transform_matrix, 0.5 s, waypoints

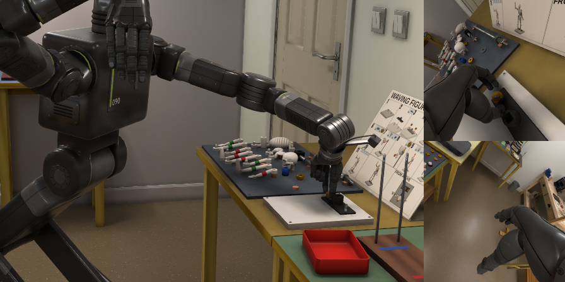R 407 -458 429, 0 0 -100, 50 -86 0, 96, tips 15 -12 123, 21 106 124, 4 106 125, -13 107 122, -28 104 102. L 596 228 28, 0 0 -100, 40 -92 0, 40, tips 15 -21 124, 24 -75 125, 7 -77 124, -10 -40 65, -21 -39 59. Base. Camera 1025 -1500 617, -40 88 -25, 91 42 3
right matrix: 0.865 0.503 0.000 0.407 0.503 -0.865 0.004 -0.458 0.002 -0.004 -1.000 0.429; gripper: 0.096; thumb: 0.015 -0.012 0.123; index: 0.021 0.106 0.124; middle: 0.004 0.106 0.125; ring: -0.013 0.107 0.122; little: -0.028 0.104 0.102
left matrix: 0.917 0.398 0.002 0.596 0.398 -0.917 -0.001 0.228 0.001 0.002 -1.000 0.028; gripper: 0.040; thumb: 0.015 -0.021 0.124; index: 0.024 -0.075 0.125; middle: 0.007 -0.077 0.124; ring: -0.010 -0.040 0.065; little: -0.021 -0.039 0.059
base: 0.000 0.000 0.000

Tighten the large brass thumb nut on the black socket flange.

right matrix: 0.865 0.503 0.000 0.406 0.503 -0.865 0.004 -0.458 0.002 -0.003 -1.000 0.429
left matrix: 0.917 0.398 0.003 0.596 0.398 -0.917 0.000 0.227 0.002 0.001 -1.000 0.027; gripper: 0.001; thumb: 0.020 -0.065 0.107; index: 0.021 -0.048 0.118; middle: 0.006 -0.051 0.117; ring: -0.010 -0.040 0.060; little: -0.021 -0.040 0.054
